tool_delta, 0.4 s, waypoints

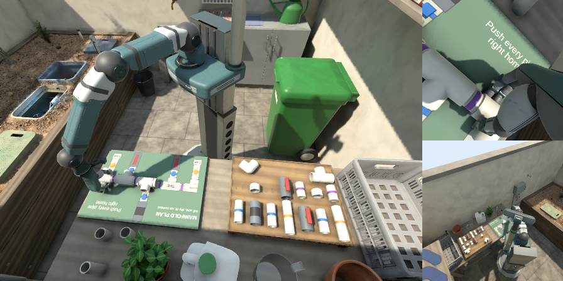R -499 806 404, 7 80 60, -10 60 -79, 36, tips 14 21 125, 24 71 126, 6 72 126. Base. Camera 1732, -2 79 61, 100 2 0

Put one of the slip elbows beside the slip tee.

R500499497500501501512t500494500i501507500m500506500 B500500500
